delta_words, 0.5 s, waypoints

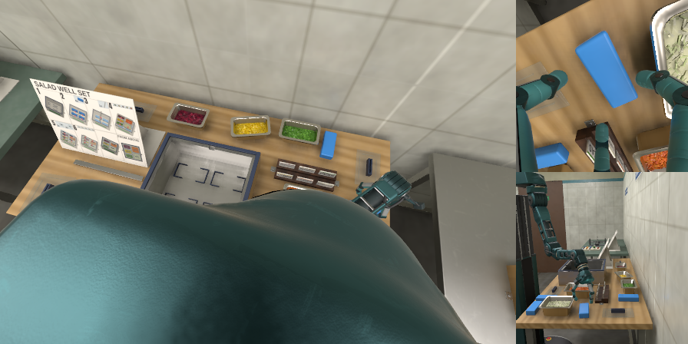R 424 787 236, 0 100 0, -91 0 -41, 90, tips 0 -54 153, 46 26 153, -46 26 153. Base. Camera 879, 0 91 41, 100 0 0

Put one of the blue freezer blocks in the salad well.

R left 4 down 67 away 1 cw 1 open 1t500500500i500500500m500500500
